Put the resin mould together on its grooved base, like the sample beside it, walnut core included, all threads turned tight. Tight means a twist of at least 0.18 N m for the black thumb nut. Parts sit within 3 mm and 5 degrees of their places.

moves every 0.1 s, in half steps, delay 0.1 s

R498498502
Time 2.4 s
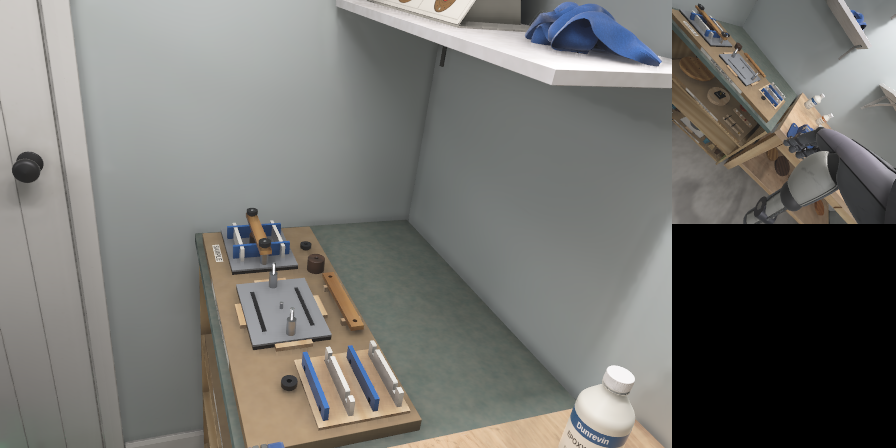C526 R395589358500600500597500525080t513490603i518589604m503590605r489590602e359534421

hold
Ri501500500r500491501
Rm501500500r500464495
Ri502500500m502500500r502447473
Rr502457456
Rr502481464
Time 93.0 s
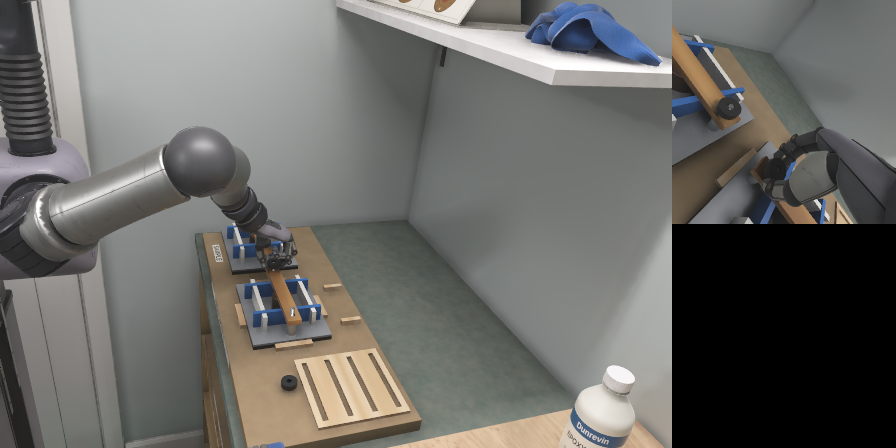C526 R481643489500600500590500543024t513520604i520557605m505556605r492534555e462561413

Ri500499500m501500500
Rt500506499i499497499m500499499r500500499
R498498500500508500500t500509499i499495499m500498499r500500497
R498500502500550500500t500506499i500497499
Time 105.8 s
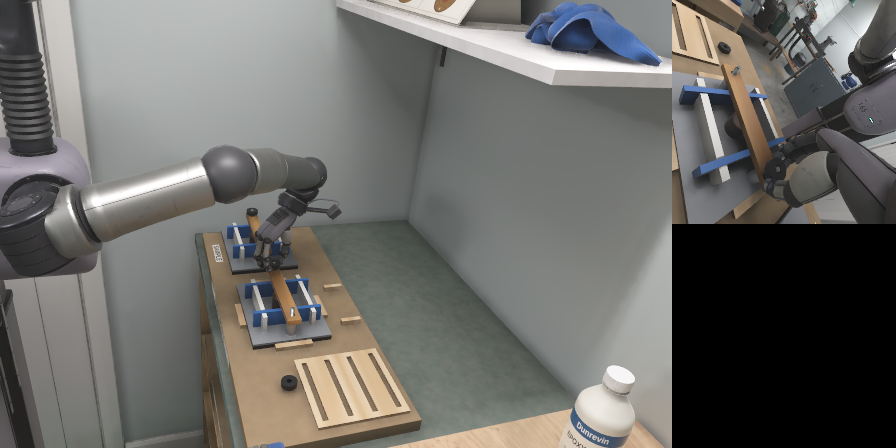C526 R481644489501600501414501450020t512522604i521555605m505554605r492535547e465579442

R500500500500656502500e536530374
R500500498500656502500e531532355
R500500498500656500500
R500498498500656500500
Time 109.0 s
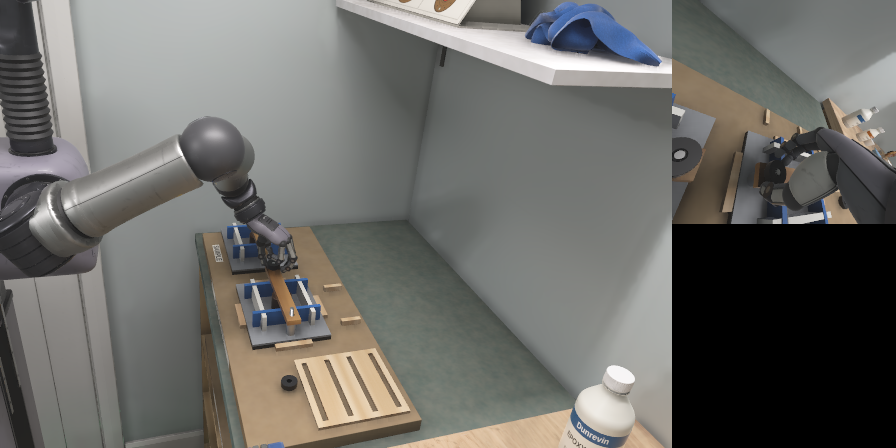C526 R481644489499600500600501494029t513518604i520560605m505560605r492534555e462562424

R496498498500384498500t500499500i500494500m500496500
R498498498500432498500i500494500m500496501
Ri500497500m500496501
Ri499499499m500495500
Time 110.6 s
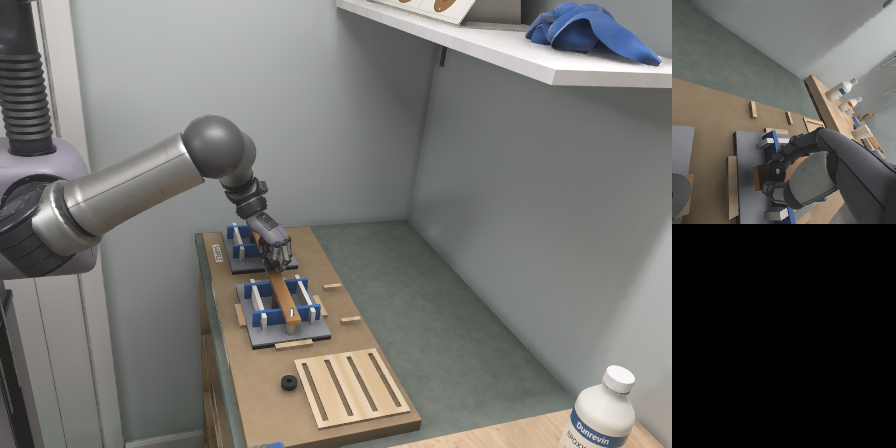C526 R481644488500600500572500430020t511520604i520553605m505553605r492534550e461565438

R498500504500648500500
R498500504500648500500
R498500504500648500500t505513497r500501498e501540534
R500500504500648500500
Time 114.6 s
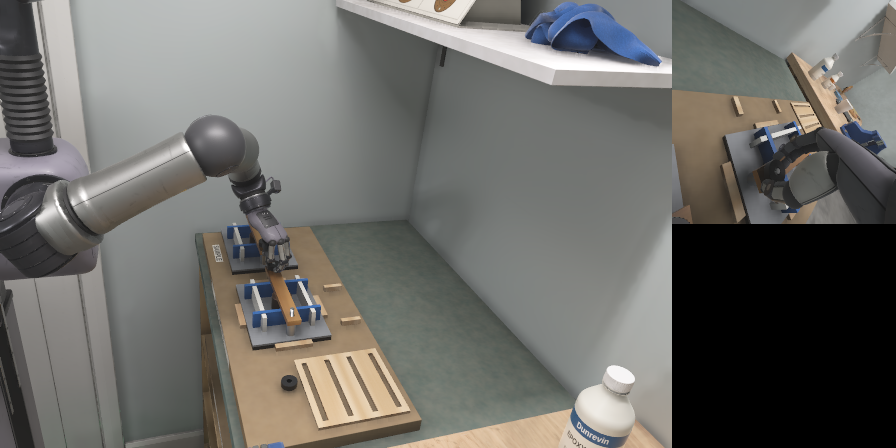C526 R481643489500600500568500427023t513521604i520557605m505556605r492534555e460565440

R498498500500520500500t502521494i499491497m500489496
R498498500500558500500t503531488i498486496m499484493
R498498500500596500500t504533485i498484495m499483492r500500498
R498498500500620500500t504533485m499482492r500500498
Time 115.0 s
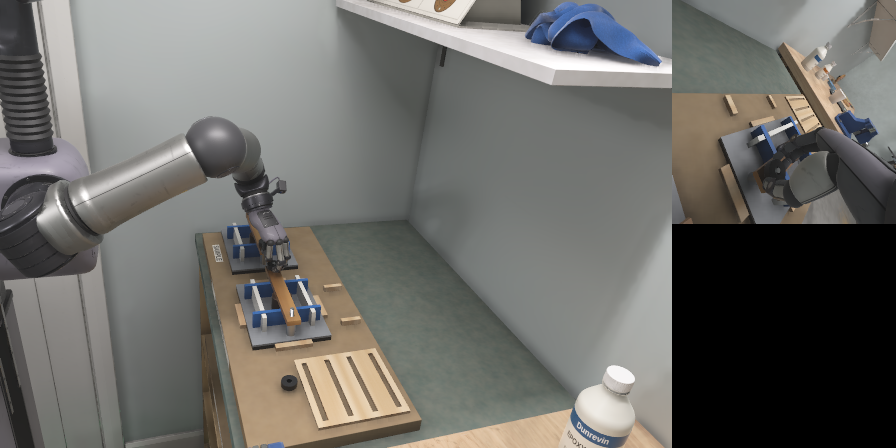C526 R481644489500600500547500412019t512523604i520555605m504555605r492534552e461567443

R498498500500630500500i498484494r500500498
R498498500500632500500r500500498
R496498500500622500500t507533484r500500498
R496498500500600500500
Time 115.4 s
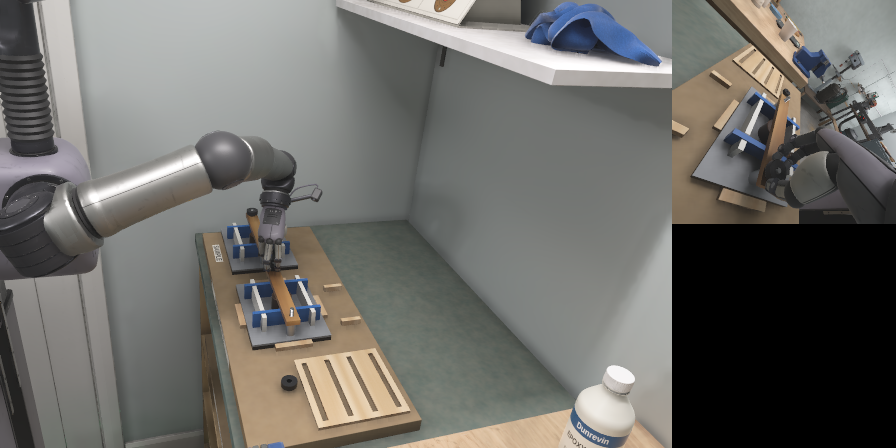C526 R481644489500600500476500403018t507524603i522554605m502555605r492534550e462575447

R496498500500582500500t511532485r500501498
R496498500500570500500
R496498500500566500500
R496498500500564500500t513531486r500501499
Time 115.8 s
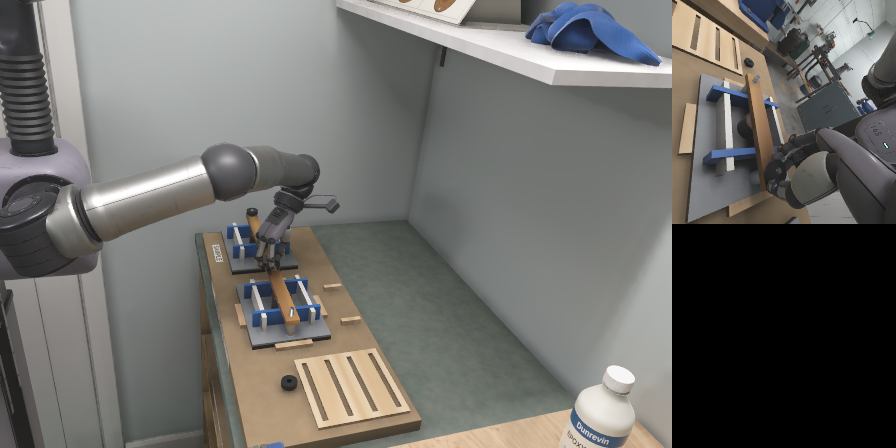C526 R481644489500600500437500422017t506524603i522553604m502555605r492535548e464578446

R496498502500564500500
R496498502500566500500t516530487i496487495m502483492
R496498502500556500500t516529487i496488495r499501499
R498498502500538500500t517528488m502484493
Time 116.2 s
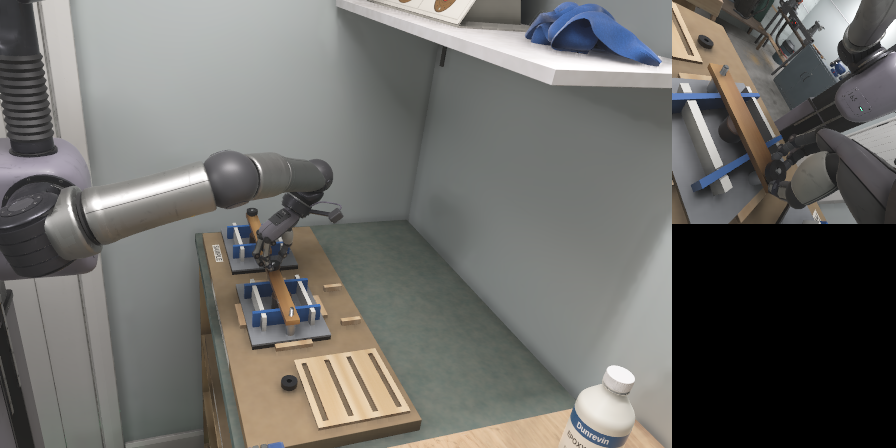C526 R481644489500600500414500449017t506524603i522553604m503555605r492536547e465579442

hold
Rt518528488i496488496
R496498502
hold
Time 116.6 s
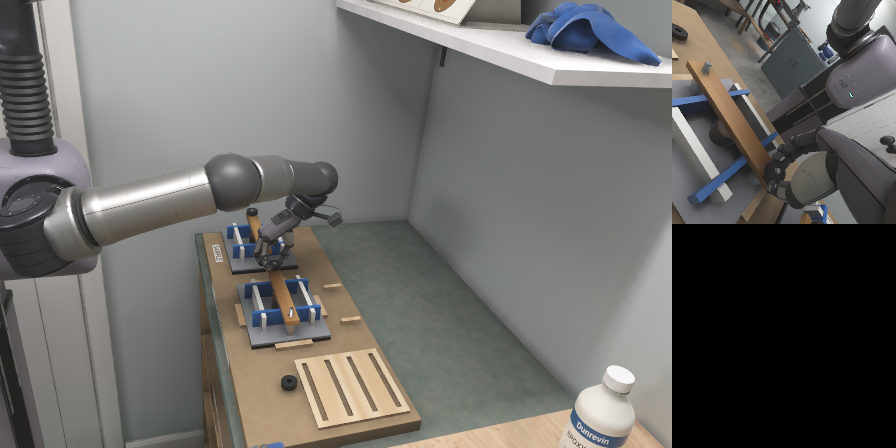C526 R481644489499600500410499456018t507523604i521554605m506555605r491536546e466580441

Rt518528488m499485493
Ri497486495
Rt516528488m499487494
Rm499489495
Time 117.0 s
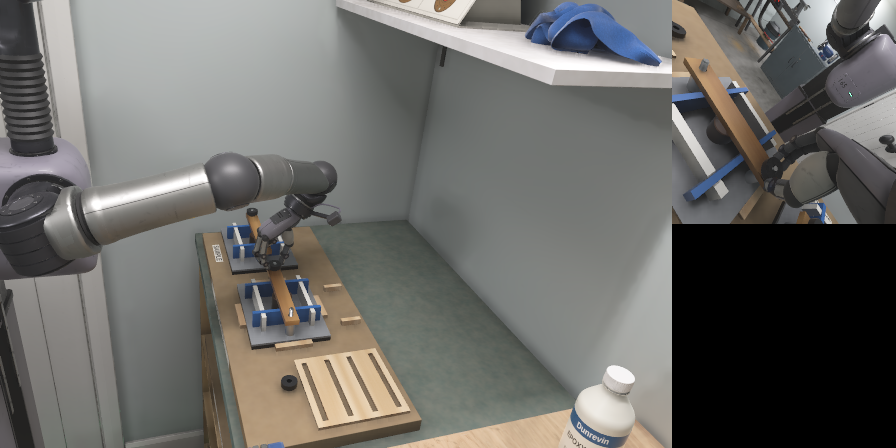C526 R481643490500600500410500456018t512523604i520555605m505552604r491536546e466580442

Rm499490496
hold
hold
R501498494500524498500
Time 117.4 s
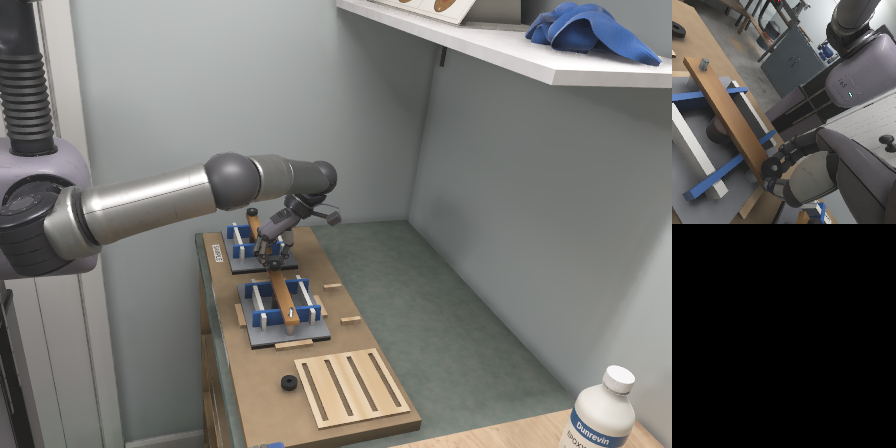C526 R481643490500600500410500456018t512523604i520555605m504551604r491536546e466580442

R501498494500544498500m501493496
R501498494500542500500
hold
R499500494500512500500
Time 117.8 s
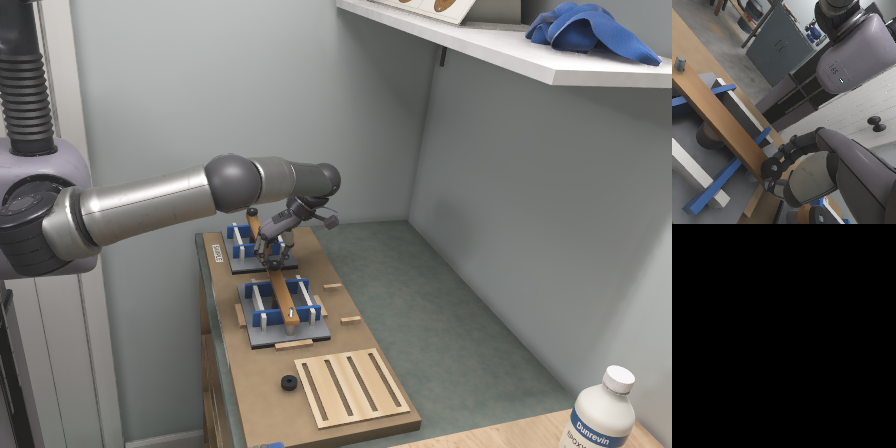C526 R481643490500600500403500474018t511523604i520555605m505552604r491536546e467579438

hold
Rt515529487i497484494m499491496
hold
hold
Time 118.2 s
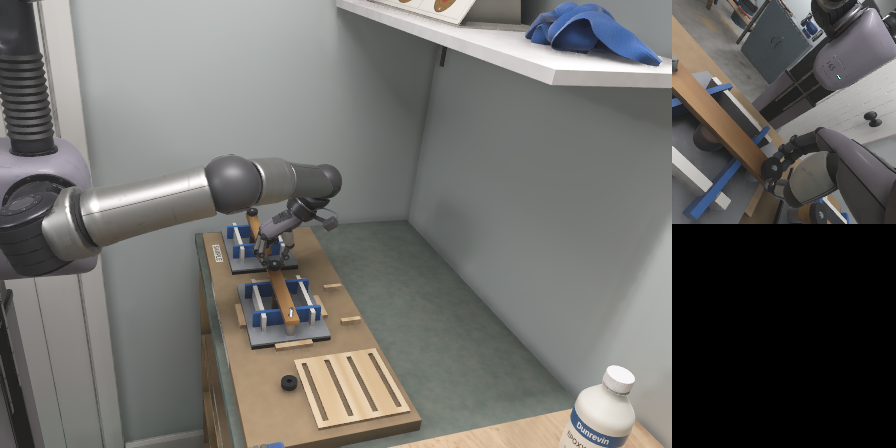C526 R481643490500600501403500475018t511523604i520555605m505552604r491536546e467579438

R499498494
hold
hold
hold
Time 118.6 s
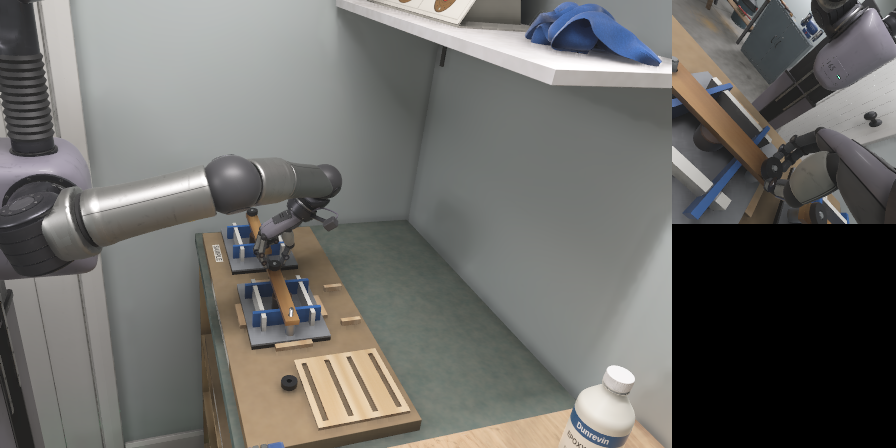C526 R481643490500600501403500475018t511523604i520555605m505552604r491536546e467579438

R499498494500524500500e508504477
R499498494498544500500e514514459
R499498494500544500500t515530486i497483493
Rm500494497
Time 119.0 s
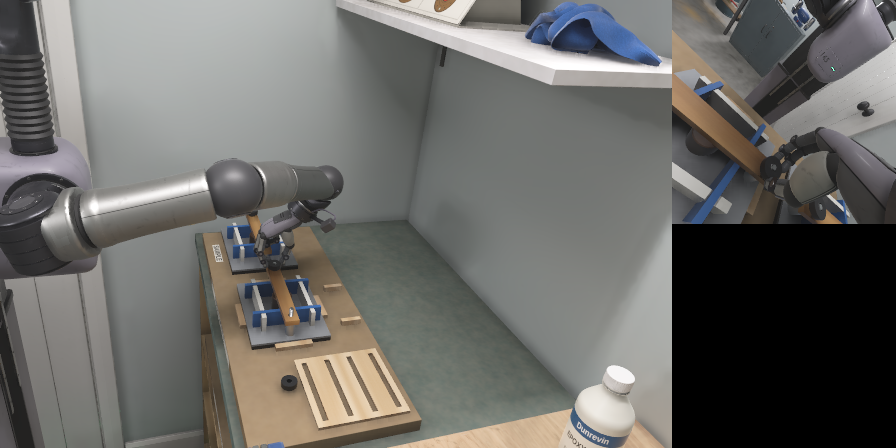C526 R481643490500600501400500492015t511524604i519555605m504548603r491536546e468581434

Rm500497499
hold
Rt516531485i498481493m500496499
hold
Ri499481493
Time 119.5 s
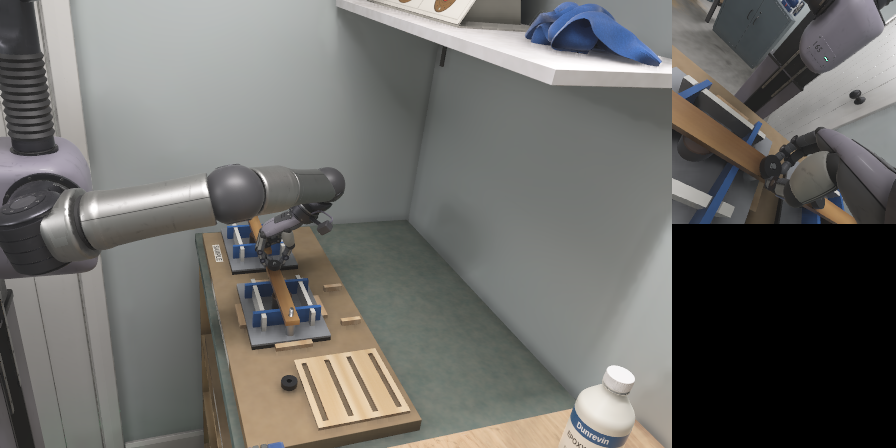C526 R481643490500600501400500496014t511525604i517556605m505548603r491536546e468581432

Rt515529486i500482494
R499500488t515528487m500497499
Rt514526488i498482493m500499500
Rt513523490i498485495m501500500
Rt512521491i498486495m500501500
Rt512519492
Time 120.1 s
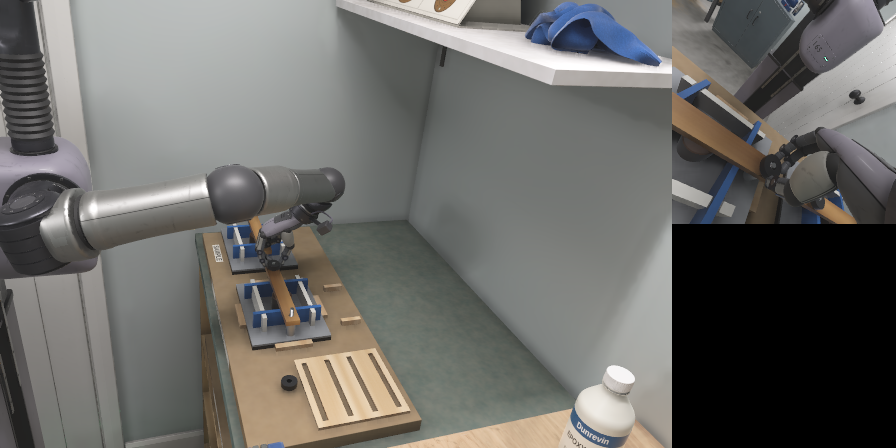C526 R481643490500600501400500497015t511526603i519557605m505550604r491536546e469581432

Rt512519493i498485495
Rt507510497i499492498
Rt501500500i501500500
Rt501499500i500501500m500501500
Rt502498500i500503500m501503500
Rt502497500i500504500m501504500
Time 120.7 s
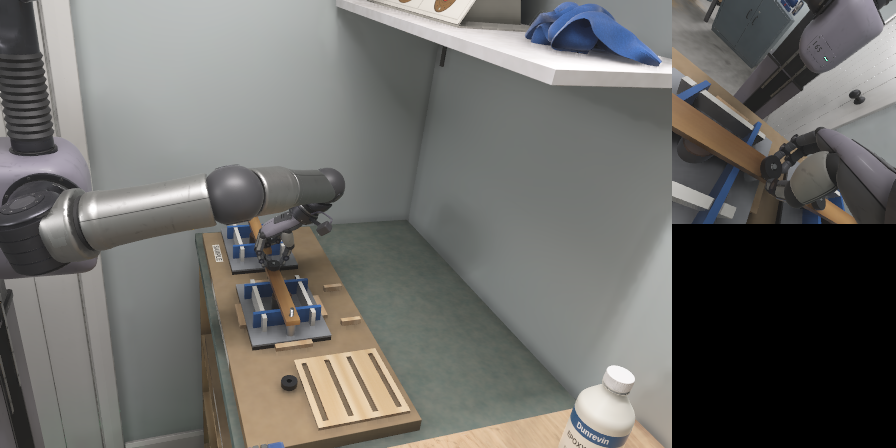C526 R481643490500600501400500497019t510523604i519559605m504551604r491536546e469581432

Rt502492500i500508500m501511501r500499502
Rt503491500i500506500m501513501r500499504
Rt502494501i500501500m501513501r500499504
Rt501498501i501498500m500505501r501499505
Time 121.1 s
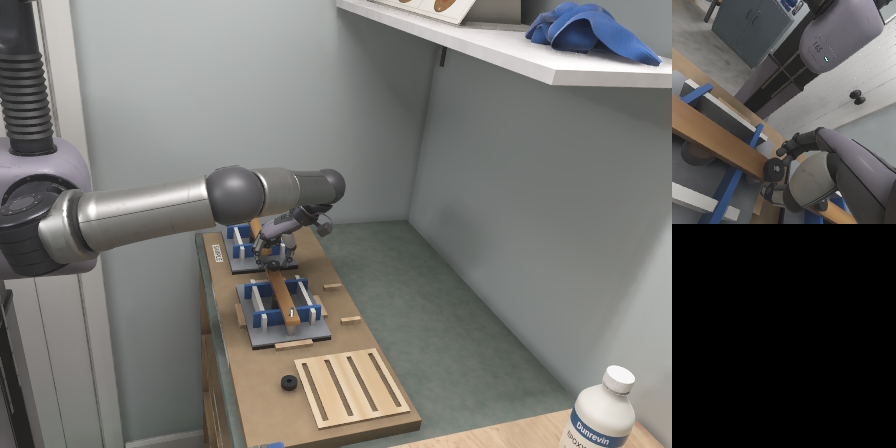C526 R481643489500600501400500497037t513515604i519565605m505564605r491535550e469581431

Rm500500501r501499504
Rm500497500r500499504
hold
hold
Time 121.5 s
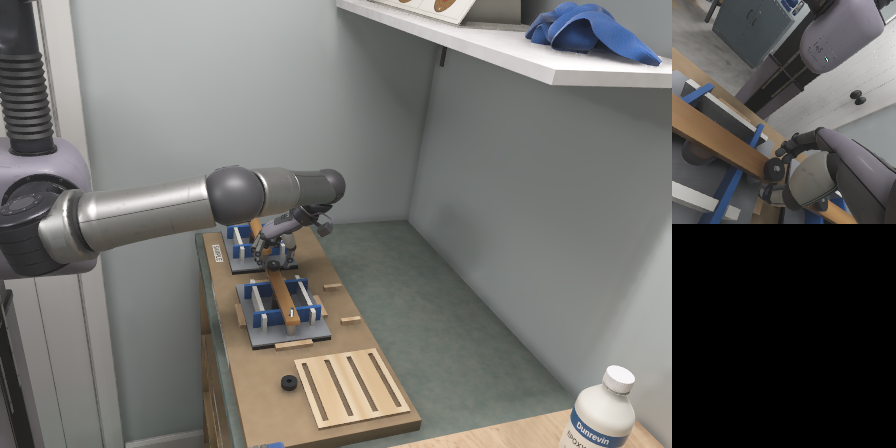C526 R481643489500600501400500497036t513515605i520563605m506563605r491534555e469581432

Rr500500501
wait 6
R498498498500454498500t500504500i500498500m500499500
R496498498500406498500t500508498i499496499m500497499r500500498
R496498500500370498500t500505500i500495500m500495500r501500500
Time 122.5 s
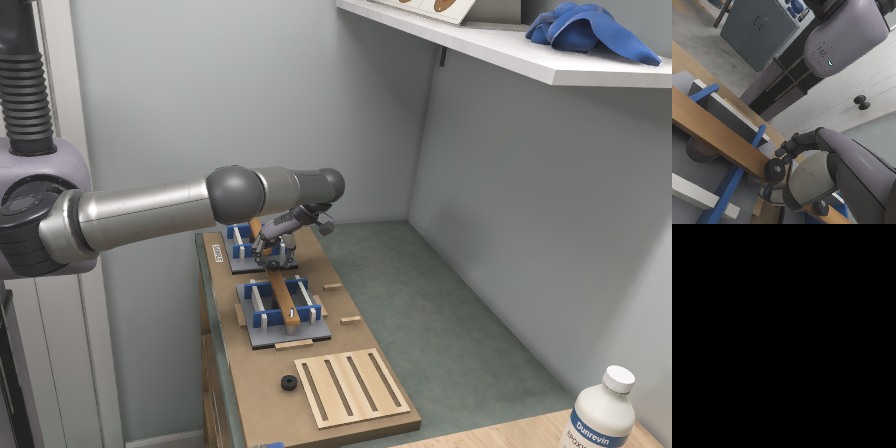C526 R481644488500600501403501476031t513518604i520561605m506562605r491534555e468581435

R496498502498366500500t500504500i500495500
R498498500498402500500m500496501r500500501
R498498500498446500500t500504500i500495500m500495500
Rt500499500i500499500m500495500
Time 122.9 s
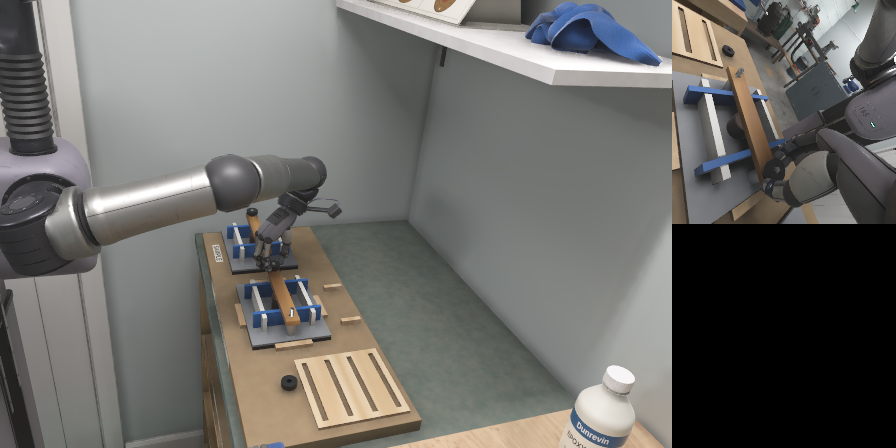C526 R481643489500600500434500425024t513521605i520557605m505557606r492534555e465581444

Rt499502500i500499500m500499500
R498498500t500508498i499497499m500497499r500500499
Rt500514496i499494498m500495497r500500497
Rt500511497i499495499m500496498
Ri500495499m500495498
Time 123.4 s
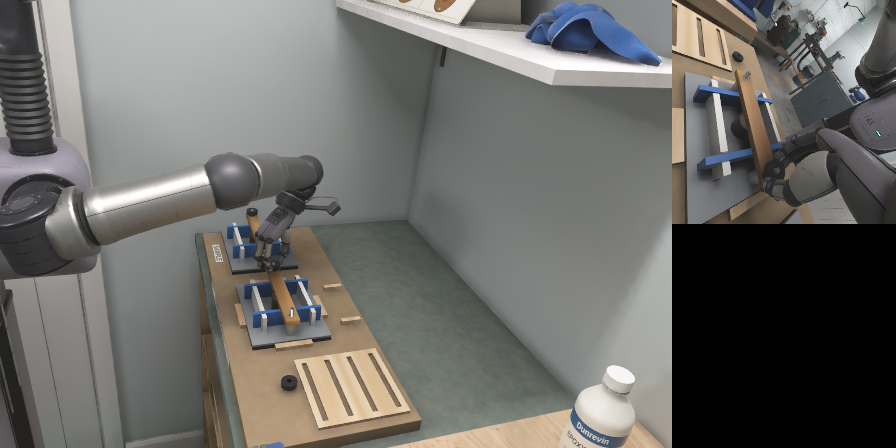C526 R481643489500600500436500423021t514522604i520556605m505557605r492534554e465581444

R498498500500514500500t500517495i499491498m499491497r500500498
R498498500500534500500t501526490i498486496m499487495r500500498
R498498500500552500500t502527489m499486494r500500498
R498498500500562500500t503528489i498486495r500500498
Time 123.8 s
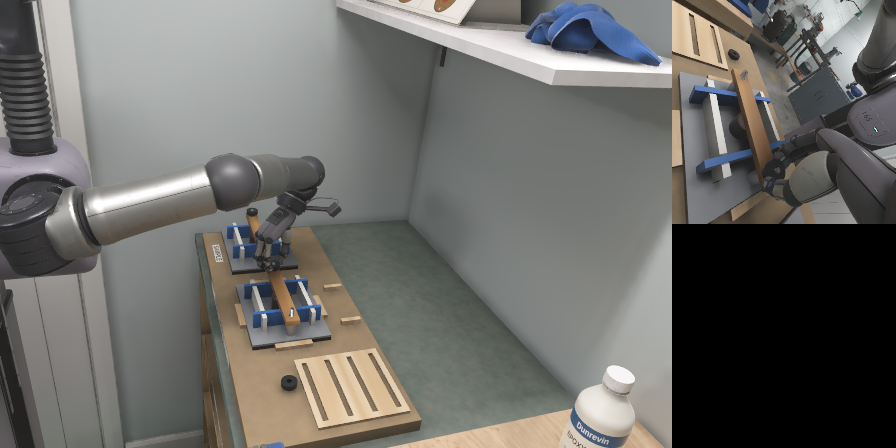C526 R481644488500600500428500431020t512523604i520555605m505556605r492534551e466581443

R498498500500552500500t504528489m500486494r500500498
R496498500500534500500t506526490i498488496r500501498
Rt509530487i498487495m500484493r500501498
Rt510533485i498486495m499483493
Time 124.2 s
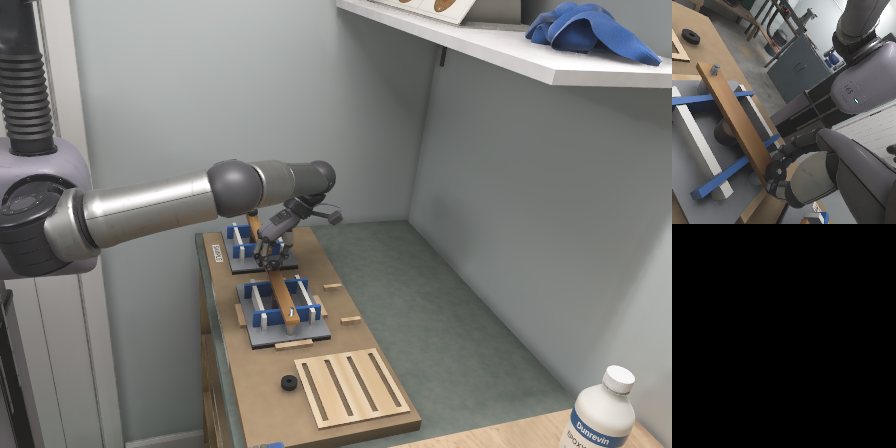C526 R481644488500600500412500452019t508523604i520553605m505556605r492535549e467582440

Rt511535484i498485495m499482492r500501499
hold
Rt512534484r500501499
hold
Rt512531486i496487495m499483493
R498498500500500500500t512530487i496488495m499484493
Rt512529488m499485494
Rt512528488i498488496
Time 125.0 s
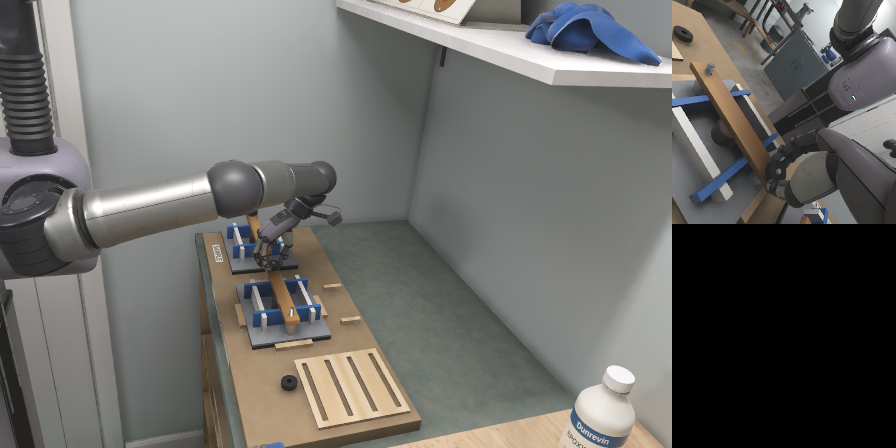C526 R481644488500600500412500453019t509523604i520554605m505556605r492536547e467582440

Rt513529488
Rt513530487i498487495
hold
R496498500500506500500
R496498500500524500500t512529488
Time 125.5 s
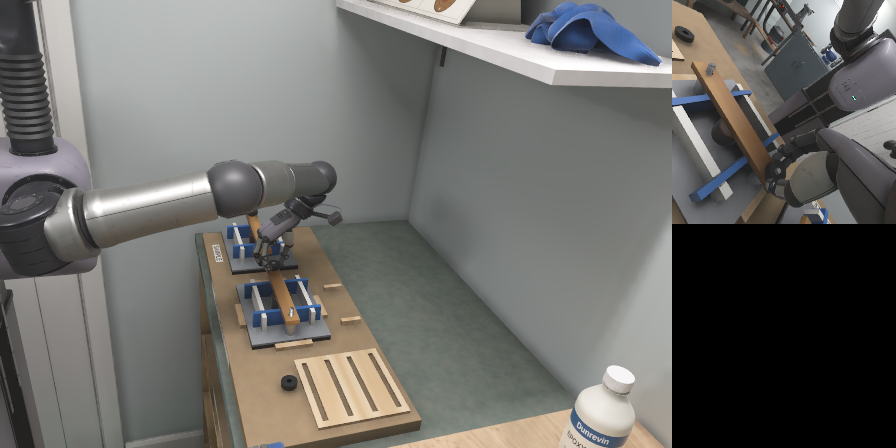C526 R481644489500600500412500453019t510523604i521553605m505556605r492536547e467582440

R496498500500546500500
R496498500500560500500
R498498500500562500500t514529487
R498498500500546500500
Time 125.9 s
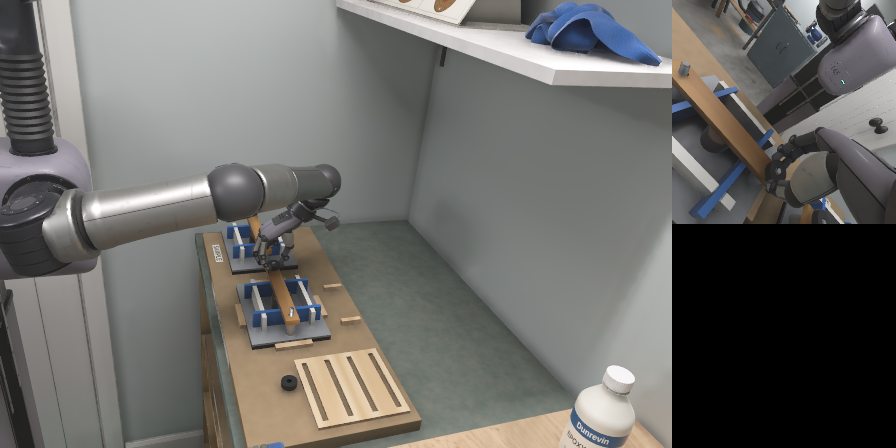C526 R481644488500600500402500479018t507523604i521553605m505556605r492536547e468582435

R496498502
Rt519529487i496489496
hold
hold
